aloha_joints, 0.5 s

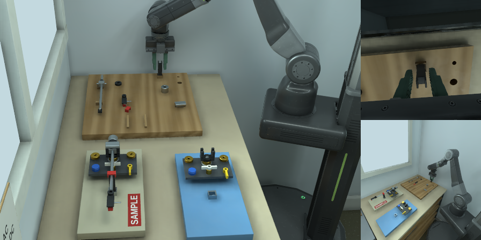R joints -2 44 79 0 57 72, 599 -44 73, -1 -1 -100, -94 -35 1, 30. Torso joints 462. Base. Camera 162 1512 888, 18 -81 -55, -97 -24 4
[-0.042, 0.768, 1.384, -0.007, 0.994, 1.263, 0.27, 0.462, 0.000, 0.000, 0.000]

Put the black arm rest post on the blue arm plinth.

[-0.040, 0.764, 1.390, -0.003, 0.985, 1.260, 0.00, 0.462, 0.000, 0.000, 0.000]
